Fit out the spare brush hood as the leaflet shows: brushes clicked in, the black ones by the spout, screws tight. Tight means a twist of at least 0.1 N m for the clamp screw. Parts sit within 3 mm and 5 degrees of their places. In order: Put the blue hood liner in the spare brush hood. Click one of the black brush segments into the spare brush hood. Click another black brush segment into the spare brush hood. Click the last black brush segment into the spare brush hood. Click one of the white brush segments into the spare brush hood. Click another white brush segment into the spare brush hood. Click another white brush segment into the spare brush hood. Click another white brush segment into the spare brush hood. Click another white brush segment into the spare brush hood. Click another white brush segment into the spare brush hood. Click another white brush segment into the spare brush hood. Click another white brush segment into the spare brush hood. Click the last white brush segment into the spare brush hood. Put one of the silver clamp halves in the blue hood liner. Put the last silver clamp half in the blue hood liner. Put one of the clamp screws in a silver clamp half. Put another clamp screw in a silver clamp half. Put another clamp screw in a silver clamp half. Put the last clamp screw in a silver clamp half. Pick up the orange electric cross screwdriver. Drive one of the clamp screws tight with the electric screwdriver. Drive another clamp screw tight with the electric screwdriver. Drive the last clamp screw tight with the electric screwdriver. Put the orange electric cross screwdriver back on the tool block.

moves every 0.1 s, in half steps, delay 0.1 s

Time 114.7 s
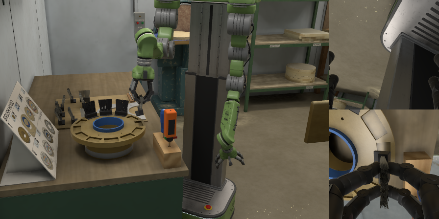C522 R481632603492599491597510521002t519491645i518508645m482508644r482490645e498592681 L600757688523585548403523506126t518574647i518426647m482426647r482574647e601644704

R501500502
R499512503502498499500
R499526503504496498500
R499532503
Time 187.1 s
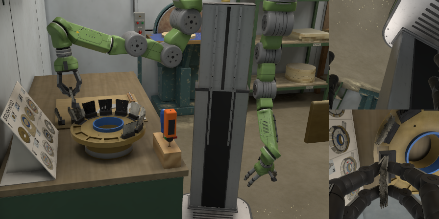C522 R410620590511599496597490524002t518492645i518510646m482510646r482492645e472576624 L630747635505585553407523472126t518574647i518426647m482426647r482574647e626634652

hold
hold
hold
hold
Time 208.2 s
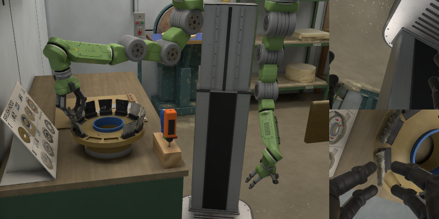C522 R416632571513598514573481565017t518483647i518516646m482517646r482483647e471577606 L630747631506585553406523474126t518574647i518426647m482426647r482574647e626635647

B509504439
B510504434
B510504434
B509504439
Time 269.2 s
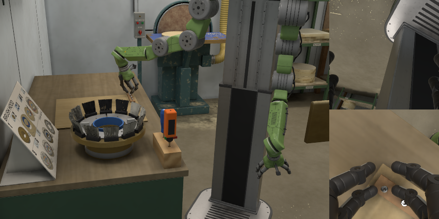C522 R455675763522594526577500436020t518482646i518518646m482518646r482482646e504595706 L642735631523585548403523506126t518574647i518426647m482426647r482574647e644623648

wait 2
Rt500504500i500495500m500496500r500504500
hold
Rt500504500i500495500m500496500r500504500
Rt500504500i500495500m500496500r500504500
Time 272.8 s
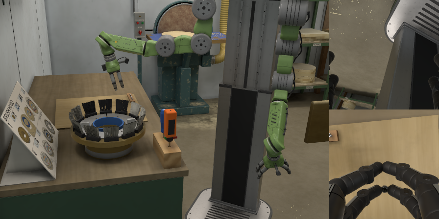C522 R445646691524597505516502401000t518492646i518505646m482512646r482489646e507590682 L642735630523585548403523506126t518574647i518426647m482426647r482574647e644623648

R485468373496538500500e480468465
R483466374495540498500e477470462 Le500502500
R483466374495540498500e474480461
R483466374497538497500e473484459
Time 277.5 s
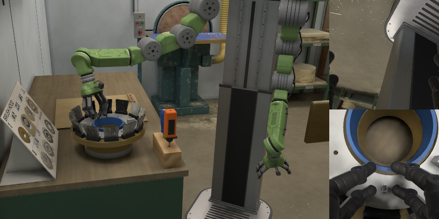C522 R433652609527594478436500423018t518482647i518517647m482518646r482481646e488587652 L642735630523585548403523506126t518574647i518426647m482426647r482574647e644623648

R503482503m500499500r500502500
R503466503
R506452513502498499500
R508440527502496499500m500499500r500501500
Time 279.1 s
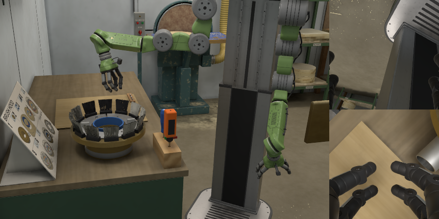C522 R445642673529594484452500412018t518483647i518517647m482517647r482483647e503582678 L642735630523585548403523506126t518574647i518426647m482426647r482574647e644624648

R528532626502490499500
R525530625502490499500
R525530625502488499500
R525530625502488499500e497514547 Le498496496
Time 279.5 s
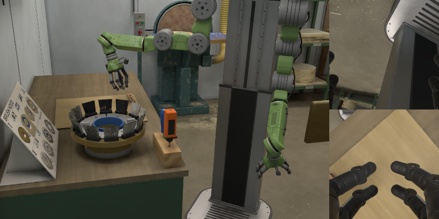C522 R450649700531594486459500409018t518483647i518517647m482517647r482483647e505583688 L642735631523585548403523506126t518574647i518426647m482426647r482574647e644624648

R527532624502488499500e495522548
R527534624503490501500e492516552 Le499498498
R523538621503490501500
R522540617503490501500
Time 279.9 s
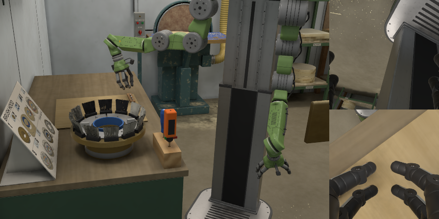C522 R455656726532594488466500406018t518483647i518517647m482517647r482483647e504586698 L642735631523585548403523506126t518574647i518426647m482426647r482574647e644624648

R522542604502490499500e488520551 Le500502500
R518538584503492501500
R512530560503494501500
R508520538
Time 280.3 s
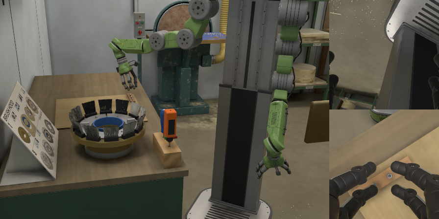C522 R459665746534594490471500404018t518483647i518517647m482517647r482483647e501589710 L642735631523585548403523506126t518574647i518426647m482426647r482574647e644624648

R506510519501498502500
R502504505501498502500
hold
hold
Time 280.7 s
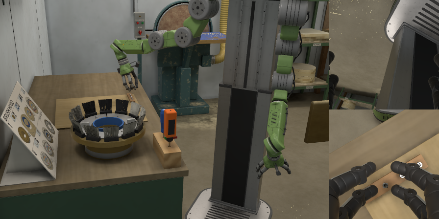C522 R460667750533594490473500404018t518483647i518517647m482517647r482483647e500589713 L642735631523585548403523506126t518574647i518426647m482426647r482574647e644623648

hold
R502498499
hold
hold
R501498497
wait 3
R501504497
R501510497
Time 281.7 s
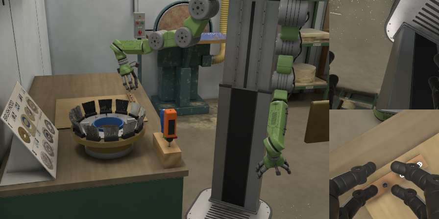C522 R459667750533594491473500404018t518483647i518517647m482517647r482483647e500589713 L642735631523585548403523506126t518574647i518426647m482426647r482574647e644623648

R501520497
R499528498501500502500
R499528498
R500522500
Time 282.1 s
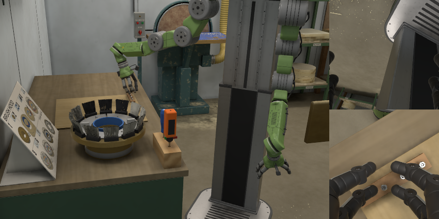C522 R459673750533594491473500404018t518483647i518517647m482517647r482483647e499590713 L642735631523585548403523506126t518574647i518426647m482426647r482574647e644623648

R502516499
R502510499
R502504499
hold
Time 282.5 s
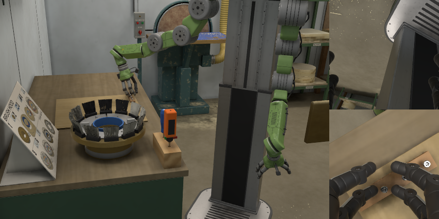C522 R459676750533594491473500404018t518483647i518517647m482517646r482483647e498591714 L642735631523585548403523506126t518574647i518426647m482426647r482574647e644623648

hold
Rt500505500i500495500m500495500r500505500
hold
Rt500505500i500495500r500505500
Rt500505500i500495500m500495500r500505500
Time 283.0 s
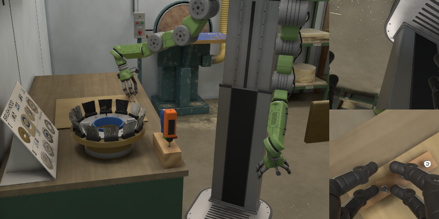C522 R459676750533594491473500404012t518486647i518514647m482515647r482485647e498591714 L642735631523585548403523506126t518574647i518426647m482426647r482574647e644623648

Rt500505500i500495500m500495500r500505500
Rt500505500i500495500m500495500r500505500
R503502497t500505500i500494500m500500499r500501500
Rt500501499i500497498m500496498r500505498
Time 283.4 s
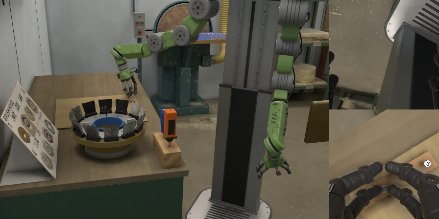C522 R459675750532594491473500404001t518492647i518508647m482512647r482488647e498591714 L642735631523585548403523506126t518574647i518426647m482426647r482574647e644623648

Rt500502498i500496497m500494497r500507497
Rm500493498
hold
Ri500497499
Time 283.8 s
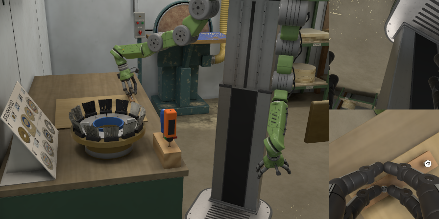C522 R459676750533594491473501404000t518493646i518506646m482511646r482489647e498591714 L642735631523585548403523506126t518574647i518426647m482426647r482574647e644623648

hold
hold
R503498497
R502490495
R502478490
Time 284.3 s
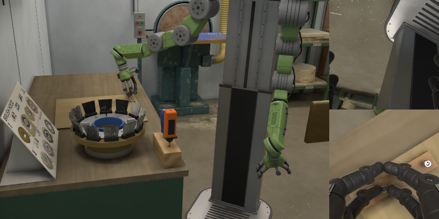C522 R459676750533594491473500404000t518493646i518506646m482511647r482488647e498591714 L642735631523585548403523506126t518574647i518426647m482426647r482574647e644623648

R500462480500504500500
R503450462501508502500
R502442440501514502500
R500440417501520502500
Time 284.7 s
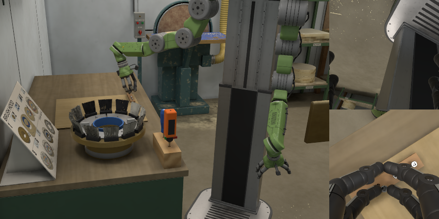C522 R459669746532594491470500404000t518493646i518506646m482511647r482489647e501592710 L642735631523585548403523506126t518574647i518426647m482426647r482574647e644623648

R497442396501524502500
R498448383501528502500
R497454376500530500500e532494444 Le500502500
R496458375500530500500e528488450
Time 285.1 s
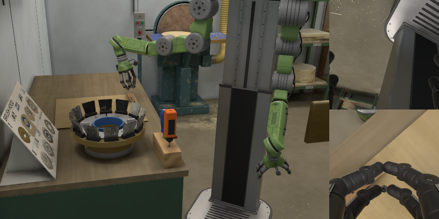C522 R458657725527596488455501411000t518493646i518506646m482511647r482489647e510593698 L642735631523585548403523506126t518574647i518426647m482426647r482574647e644623648

R498460374498530501500e529480452 Le498498496
R498462374498530501500e529478456 Le499502498
R497464372497530499500e525484458 Le501504502
R497464372497530499500e520500462
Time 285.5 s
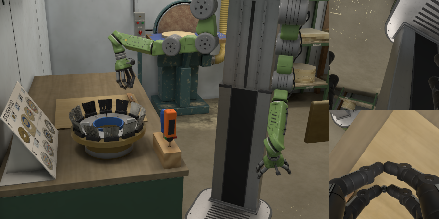C522 R457648699522596483437501423000t518493646i518506646m482511647r482489647e517590687 L642735631523585548403523506126t518574647i518426647m482426647r482574647e644623648

R497464372496532500500e519508465
R497466370496532500500 Le499498498
R497468372496530500500
R497468372496530500500e506514469
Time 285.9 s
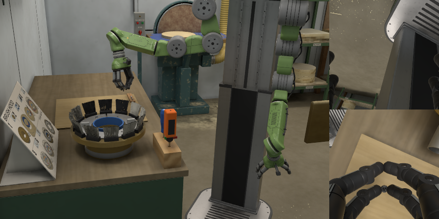C522 R456641671518596478421500439000t518493646i518506646m482511647r482489647e521590679 L642735630523585548403523506126t518574647i518426647m482426647r482574647e644624648

R499470371496532500500e500512470
R499470371496532500500 Le500500500
R497476372495530498500
R496486375495530498500
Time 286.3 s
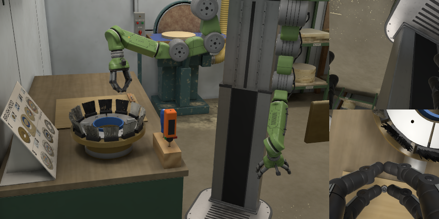C522 R455635644512596473409500457000t518493646i518506646m482511647r482489647e521593672 L642735630523585548403523506126t518574647i518426647m482426647r482574647e644624648

R497506385495528498500
R498524402496524500500
R500538426496518500500
R500544452496512500500
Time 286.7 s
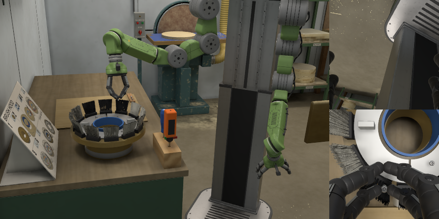C522 R454636620509595470403501476000t518493646i518506646m482511647r482489647e517600665 L642735630523585548403523506126t518574647i518426647m482426647r482574647e644623648

R502538475496508502500
R502528490496504502500
R502516499
R501506502
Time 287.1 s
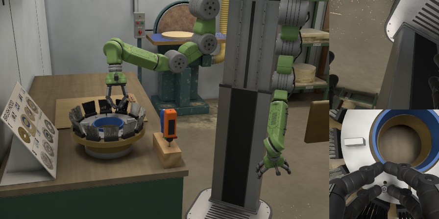C522 R454644613507594467402501482000t518493646i518506646m482511647r482489647e518605663 L642735630523585548403523506126t518574647i518426647m482426647r482574647e644623648

hold
hold
R501508502
R501516502
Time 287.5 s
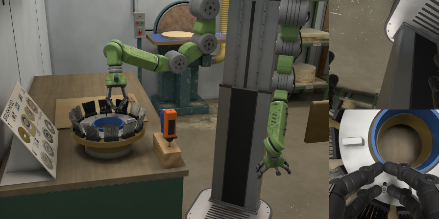C522 R454645613507594467402501482000t518493646i518506646m482511647r482489647e518605663 L642735630523585548403523506126t518574647i518426647m482426647r482574647e644623648

R501522502
R501524502
R501522502
R501516502
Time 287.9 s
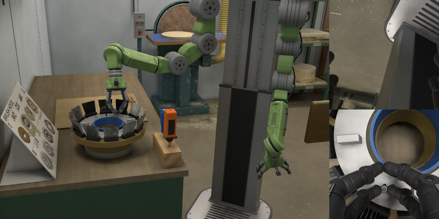C522 R453650613507594467402501482000t518493646i518506646m482511647r482489647e519607663 L642735630523585548403523506126t518574647i518426647m482426647r482574647e644623648

R503510501
R503506501
R503504501
hold
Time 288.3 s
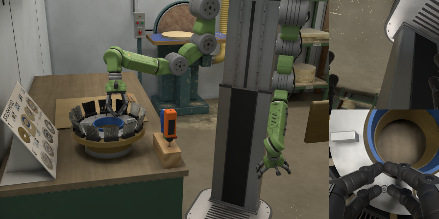C522 R453652613507594467402501482000t518493646i518506646m482511647r482489647e519608663 L642735630523585548403523506126t518574647i518426647m482426647r482574647e644623648

hold
Rt500501500i500498499m500495498r500505498
R503502501t500496500i500503500m500500499r500501499
R503500501t500492501i500509501m500504500r500496500
Rt500491501i500510501m500506500r500494500
